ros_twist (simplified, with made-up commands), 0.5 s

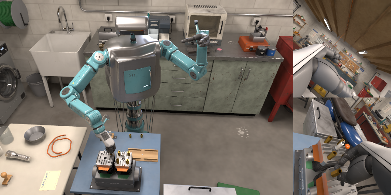R 557 -320 988, 0 0 -100, 94 35 0, 0, tips 6 39 124, 25 54 125, 7 45 70. L 512 152 1552, 27 -96 5, -92 -28 -27, 96, tips 15 12 123, 21 -106 124, 4 -106 125. Base. Camera 1383 -418 2015, -73 28 -62, 36 93 0

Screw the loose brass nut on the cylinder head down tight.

right_twist: {linear: {x: 0.000, y: 0.000, z: -0.001}, angular: {x: 0.00, y: 0.00, z: 0.00}}
right_gripper: {position: 0.001}
right_thumb: {thumb_x: 0.007, thumb_y: -0.004, thumb_z: -0.001}
right_index: {index_x: -0.003, index_y: 0.006, index_z: 0.000}
right_middle: {middle_x: 0.000, middle_y: 0.000, middle_z: 0.000}
left_twist: {linear: {x: 0.000, y: 0.000, z: 0.000}, angular: {x: 0.00, y: 0.00, z: 0.00}}
left_gripper: {position: 0.096}
left_thumb: {thumb_x: 0.000, thumb_y: 0.000, thumb_z: 0.000}
left_index: {index_x: 0.000, index_y: 0.000, index_z: 0.000}
left_middle: {middle_x: 0.000, middle_y: 0.000, middle_z: 0.000}
cmd_vel: {linear: {x: 0.000, y: 0.000}, angular: {z: 0.000}}
